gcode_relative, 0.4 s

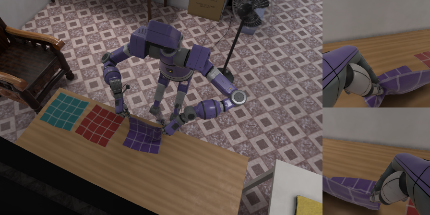R 452 -114 940, 2 58 -82, 99 8 8, 0, tips 14 41 125, 17 52 126, 6 45 62, -10 44 55. L 451 122 940, 1 -58 -81, -99 9 -8, 0, tips 14 -40 126, 17 -51 125, 7 -45 63, -10 -44 56. Base. Camera 995 343 2184, -48 -20 -86, -41 91 1

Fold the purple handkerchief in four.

T1 G91 G1 X1.8 Y0.1 Z0.0 A0.5 B0.5 C0.0 S0.0
T2 G91 G1 X1.1 Y0.6 Z-0.5 A2.5 B0.0 C0.5 S0.4
